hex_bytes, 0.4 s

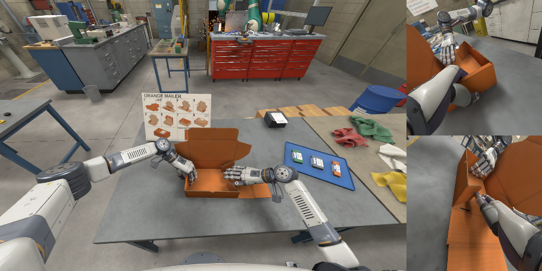R 197 659 307, -13 99 5, -92 -14 38, 30, tips 55 104 74, 27 144 96, 5 154 102, -17 146 96, -39 123 85. L -76 639 314, 11 94 -33, -97 18 17, 4, tips 15 -39 124, 21 -58 126, 5 -57 125, -12 -55 120, -27 -54 109. Base. Head -2 45. Camera 1459, 0 70 71, 100 0 0

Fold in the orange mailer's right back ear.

5CC5BF7A87F583E603B018008008008008008008008008007FF8117EE800800800800800800800800800FFB800800800800800800800800800800800800800800800800800800800800
